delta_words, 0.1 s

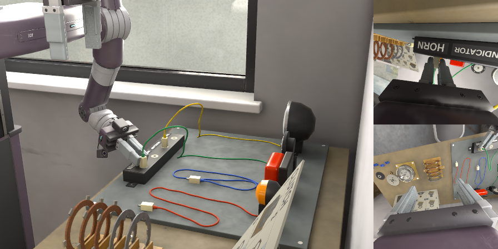R -189 137 778, 0 100 0, 34 0 94, 94. L -126 478 1075, 65 37 -67, 72 -1 69, 15. Base. Camera 531, 0 34 94, 100 1 0

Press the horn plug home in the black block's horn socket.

R left 1 L left 1 up 1 away 1 tipaway 0 open 14 B500500500
